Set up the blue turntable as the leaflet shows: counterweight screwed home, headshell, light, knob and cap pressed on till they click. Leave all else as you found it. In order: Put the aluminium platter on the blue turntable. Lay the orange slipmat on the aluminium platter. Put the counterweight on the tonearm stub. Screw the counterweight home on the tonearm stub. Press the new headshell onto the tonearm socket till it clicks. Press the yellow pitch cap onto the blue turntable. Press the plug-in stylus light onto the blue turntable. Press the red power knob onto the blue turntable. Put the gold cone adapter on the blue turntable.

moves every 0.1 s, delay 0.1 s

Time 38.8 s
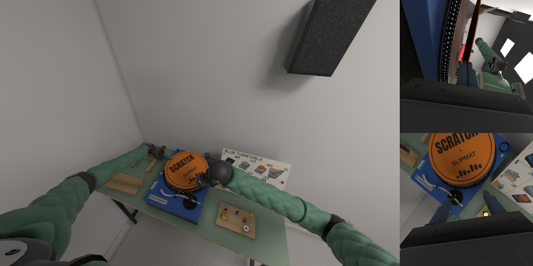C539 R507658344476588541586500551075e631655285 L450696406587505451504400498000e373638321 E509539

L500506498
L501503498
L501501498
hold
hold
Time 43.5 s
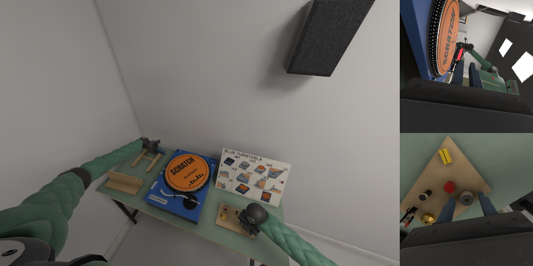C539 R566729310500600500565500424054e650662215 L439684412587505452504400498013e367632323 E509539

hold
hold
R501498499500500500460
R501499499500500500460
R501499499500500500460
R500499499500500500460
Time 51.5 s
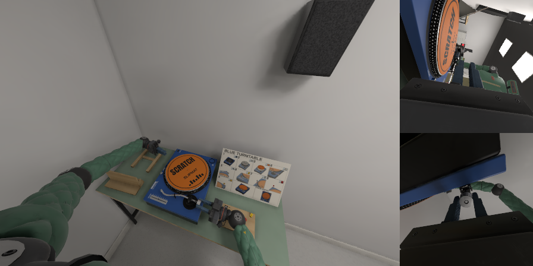C539 R499699333408500539463470412029e579690189 L440684412587505452504400498013e368632324 E509539

R496498501457500518500e501501508
R496498501457500518500
R496498501457500519500
R496498501456500519500e502502508
R496498501457500519500e501502507
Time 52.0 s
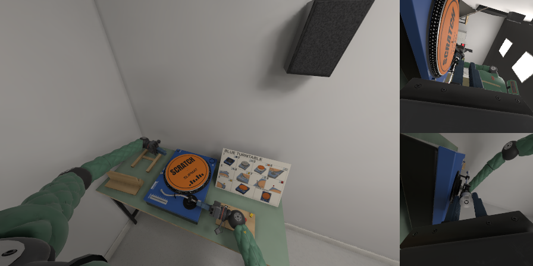C539 R498699333408500539485407466028e581689190 L440684412587505452504400498013e368632324 E509539

R496498501457500519500e502502508
R496498501459500518500e502501508
R496498501475500511500e500501507
hold
hold
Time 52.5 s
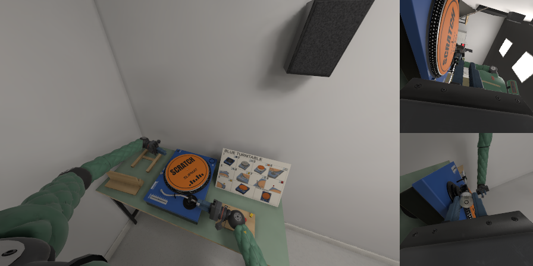C539 R498699333408500539509402520028e583689190 L440684412587505452504400498013e368632324 E509539

hold
R501499499
hold
hold
hold
R501498499
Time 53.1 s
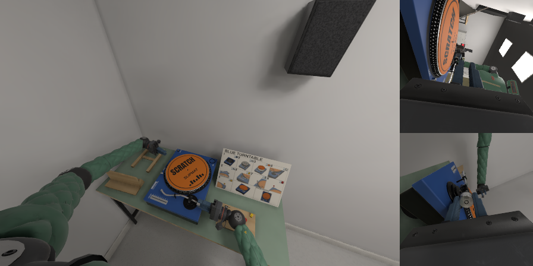C539 R499699333408500539509402520028e584689190 L440684412587505452504400498013e368632324 E509539

hold
hold
hold
R501499499500500500514
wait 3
R501499499504500498500
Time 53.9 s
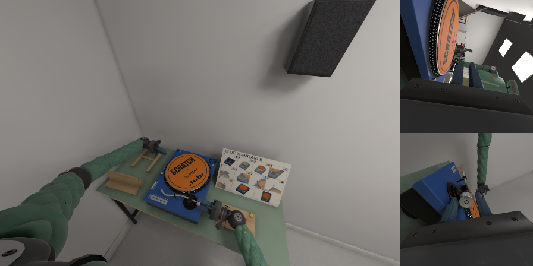C539 R499699333408500539509402520042e584689190 L440684412587505452504400498013e368632324 E509539

R499499500521500491500
R497498500537500485500
R497498500544500482500e489502504
R500499499546500481500
R501499499545500481500
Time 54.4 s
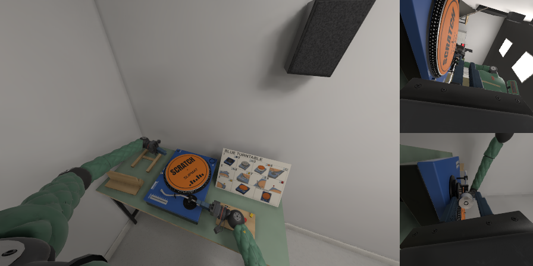C539 R498699333408500539486407466042e581689190 L440684412587505452504400498013e368632324 E509539

R501499499545500481500e492502503
R501499499546500480500
R500499499545500481500
R501498499545500481500e494502503
R501499499545500481500
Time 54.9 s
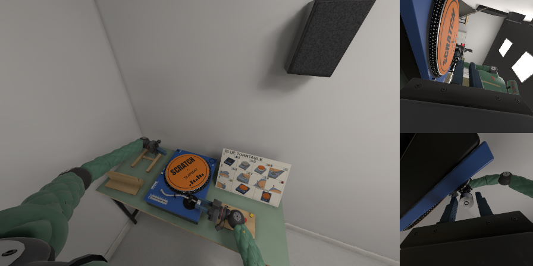C539 R498699333408500539462476411042e578690189 L440684412587505452504400498013e368632324 E509539

R501499498545500481500
R501499498546500481500e494501504
R501499499545500481500
R500499499545500481500
R500499499545500481500e495502504
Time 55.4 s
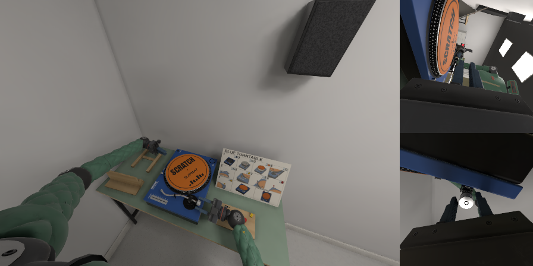C539 R498699333408500539470563429042e577690189 L440684412587505452504400498013e368632324 E509539

R501499499541500483460
R501498499523500490460
R501499499508500496461
hold
R500499499495500502500
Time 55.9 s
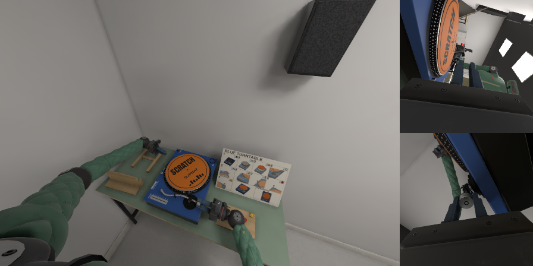C539 R498699333408500539486594467029e576690188 L440684412587505452504400498013e368632324 E509539

R500499499479500509500e498501505
R500499499463500516500
R500499499455500519500e501501506
R500499499455500519500
R500499499455500519500
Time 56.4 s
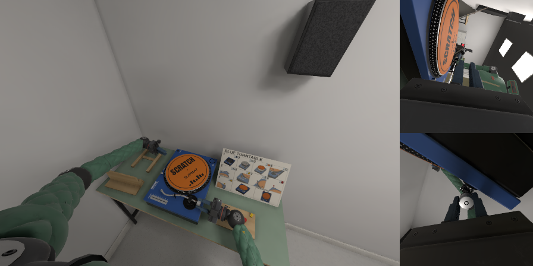C539 R498699333408500539468556424029e577690189 L440684412587505452504400498013e368632324 E509539

R500499499455500519500e502501506
R500499499455500519500
R500499499455500519500e502501506
R500499499455500519500
R500499499455500519500e503501507
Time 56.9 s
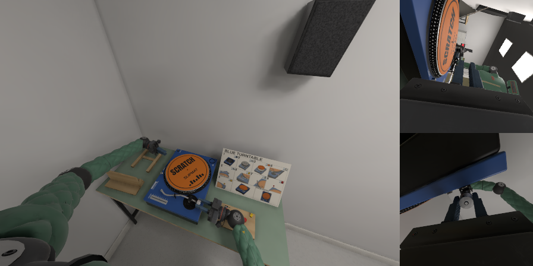C539 R498699333408500539463466413029e579690189 L440684412587505452504400498013e368632324 E509539

R501499499455500519500
R501499499456500519500e504501507
R501499499455499519500
R500499499454499519500e504501507
R500499499456500519500
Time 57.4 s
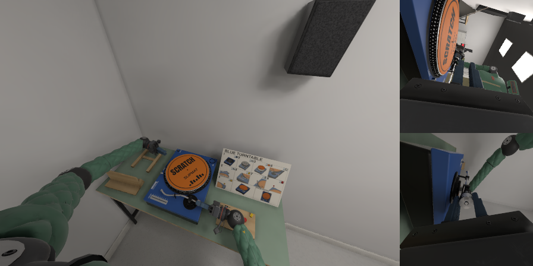C539 R498699333408500539489404474029e581690190 L440684412587505452504400498013e368632324 E509539

R501499499459500518500
R501499499475500511500
hold
hold
R501499499500500500513
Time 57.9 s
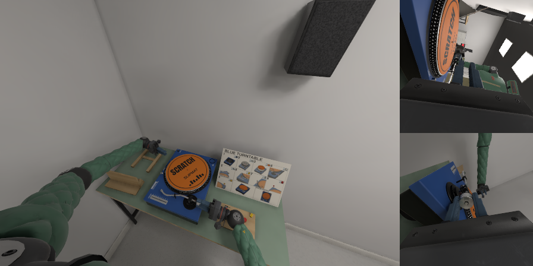C539 R498699333408500539509403521029e583689190 L440684412587505452504400498013e368632324 E509539

hold
hold
hold
hold
R501499499512500495500
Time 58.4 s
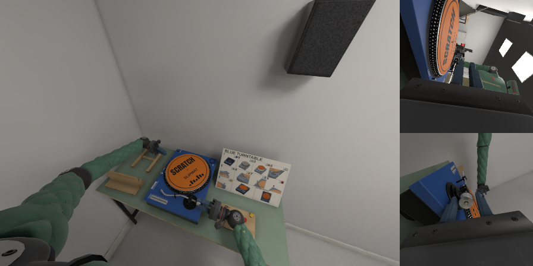C539 R498699333408500539509403521042e583689190 L440684412587505452504400498013e368632324 E509539

R501499499531500487500e493502504
R501499499542500482500
R500498499545500481500
R501499500545500481500e492502503
R501499499544500481500
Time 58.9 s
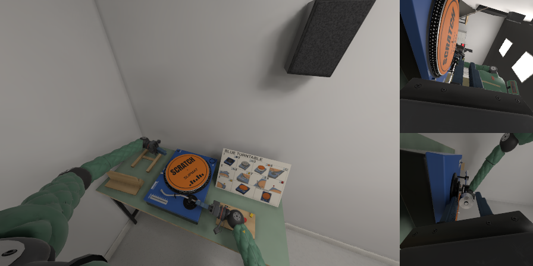C539 R498699334408500539479416450042e580690190 L440684412587505452504400498013e368632324 E509539

R500498499544501481500
R501498499545501481500e493501503
R501499498545500481500
R501499499545500481500
R501499499545500481500e494502504
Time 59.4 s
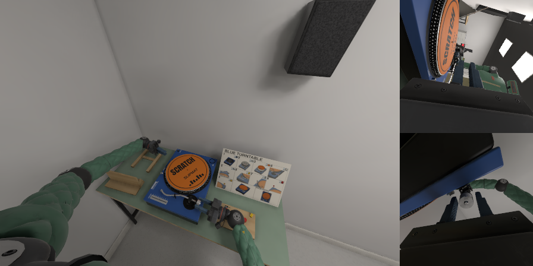C539 R498699333408500539461495408042e578690189 L440684412587505452504400498013e368632324 E509539

R501499499544500481500
R500499499545500481500e494501504
R500499499546500481500
R501499499546500480500
R501499498545500481460e495502504
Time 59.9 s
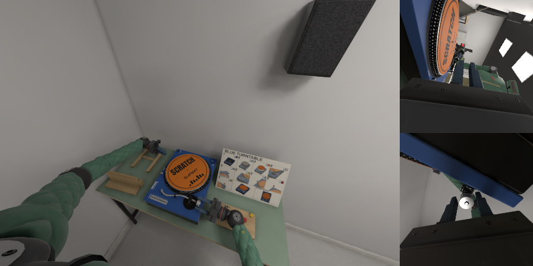C539 R498699334408500540475577442042e576690189 L440684412587505452504400498013e368632324 E509539

R501498498532500486460
R500498499515500494464
hold
R500499499500500500500
R500499499488500505500
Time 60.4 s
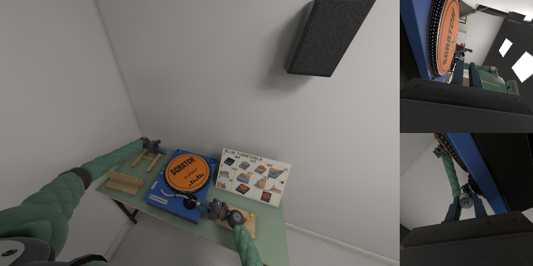C539 R498699333408500539486593467028e575690188 L440684412587505452504400498013e368632324 E509539

R500499499469500513500e500501506
R500499499458500518500
R500499499455500520500
R500499499455500519500e502502506
R500499499455500520500
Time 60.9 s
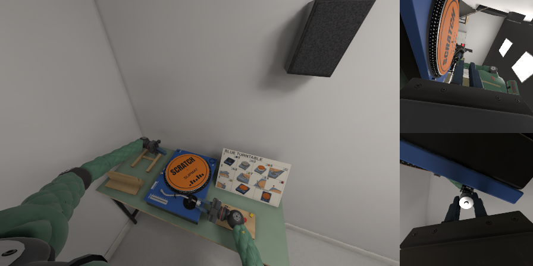C539 R497699333408500539464539415028e577690189 L440684412587505452504400498013e368632324 E509539

R500499499456500519500
R500499499455500519500e502501507
R500499499456500519500
R500499499454500520500
R501499499456500519500e503501507
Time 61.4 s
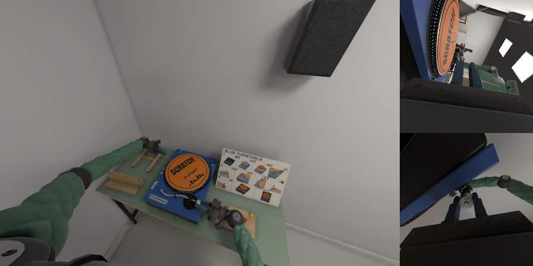C539 R497699333408500540466449421028e579690189 L440684412587505452504400498013e368632324 E509539

R501499500456499519500
R501499500456500519500e503501507
R501499500455500519500
R501499500456500519500e504501507
R501499500455500520500
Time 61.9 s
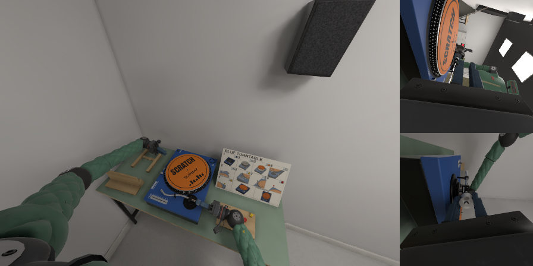C539 R497699334408500539496401490028e581690190 L440684412587505452504400498013e368632324 E509539

R501499500467500515500
R501499499485500507500
hold
hold
R501499500486500506500e498501505
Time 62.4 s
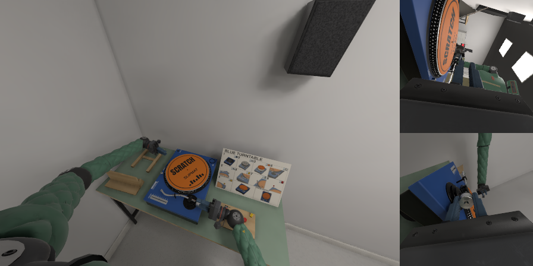C539 R497699334408500539509403521028e583689191 L440684412587505452504400498013e368632324 E509539

R501499500473500512500
R501499500480500509500
hold
R501499500499500501500
hold
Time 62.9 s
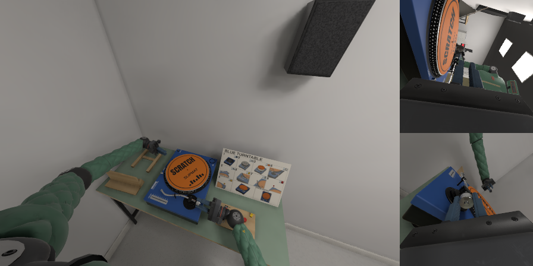C539 R497699334408500539520414546028e584689191 L440684412587505452504400498013e368632324 E509539

R501499500497500501500
R501499500482500508500
R501499500466500515500e502501506
R501499500459500518500
R501499500457500519500e505501507
